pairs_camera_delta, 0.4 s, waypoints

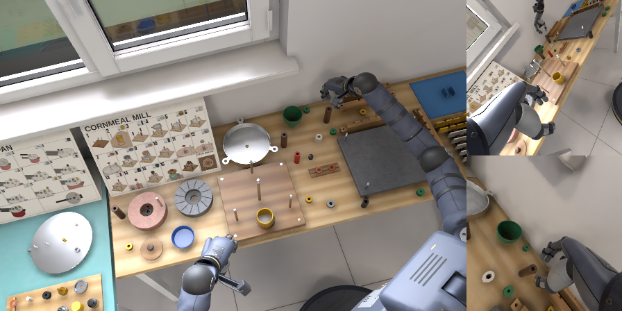R 355 -194 1421, 9 47 88, -54 -72 44, 36, tips 15 21 124, 24 72 126, 6 72 125, -10 40 66, -22 39 60. L -16 290 1095, 9 48 87, -29 85 -43, 45, tips 15 -17 124, 24 -76 125, 6 -77 125, -10 -40 66, -21 -39 60. Base. Camera 1307, -9 -47 -88

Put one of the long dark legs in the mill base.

R: position x=+3 y=+37 z=+64 grip=+1 thumb thumb_x=+1 thumb_y=+0 thumb_z=+0 index index_x=+0 index_y=+0 index_z=+0 middle middle_x=+0 middle_y=+0 middle_z=+0 ring ring_x=+0 ring_y=+0 ring_z=+0 little little_x=+1 little_y=+0 little_z=+0 | L: position x=+0 y=+0 z=+0 grip=+1 thumb thumb_x=+0 thumb_y=+0 thumb_z=+0 index index_x=+0 index_y=+0 index_z=+0 middle middle_x=+0 middle_y=+0 middle_z=+0 ring ring_x=+0 ring_y=+0 ring_z=-1 little little_x=+0 little_y=+0 little_z=+0
